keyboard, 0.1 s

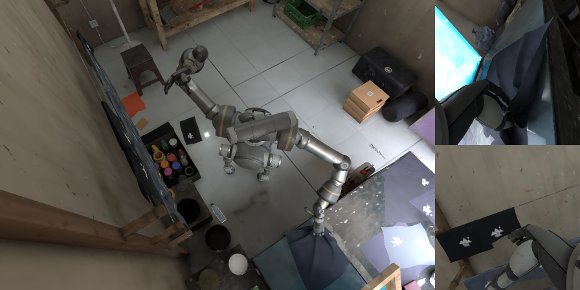R -203 842 670, -2 44 -90, -99 -15 -5, 81, tips 13 -10 103, 18 89 104, 3 90 105, -11 90 102, -24 88 86. L 578 1662 182, 29 95 -11, 23 4 97, 7, tips 7 -25 105, 16 -53 103, 4 -35 101, -11 -53 102, -23 -54 91. Camera 2253, -3 90 44, 100 3 0

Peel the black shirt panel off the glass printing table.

L> x7 ring 0 3 0 little 0 3 0
